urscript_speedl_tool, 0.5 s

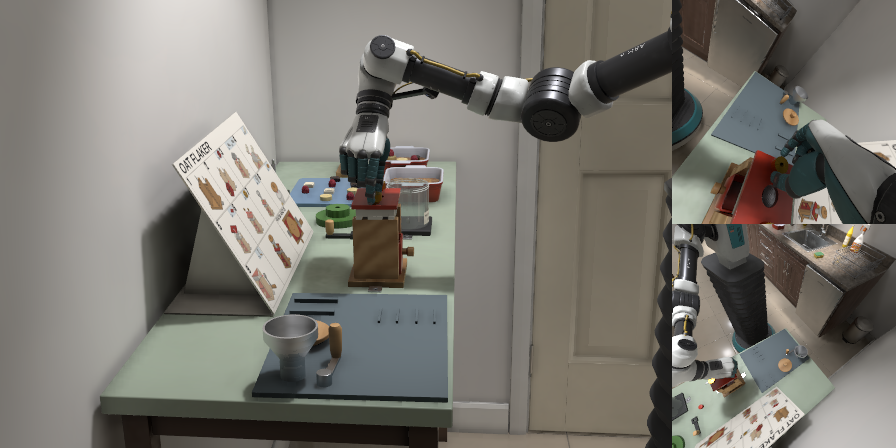R 52 438 1469, 0 100 0, -29 0 -96, 13, tips 15 29 125, 15 70 125, 6 43 74, -10 40 66, -21 39 60. Base. Camera 609, -1 32 95, 100 4 0

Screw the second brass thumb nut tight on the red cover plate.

speedl(in_tool([0.005, -0.002, -0.001, 0.01, -0.01, 1.64]), a=5)
rq_move(255)
set_thumb([0.003, 0.031, -0.008])
set_index([0.004, -0.031, -0.009])
set_middle([0.001, -0.001, -0.010])
set_ring([0.000, -0.001, -0.011])
set_little([0.001, 0.002, -0.009])
set_base([0.000, 0.000, 0.000])
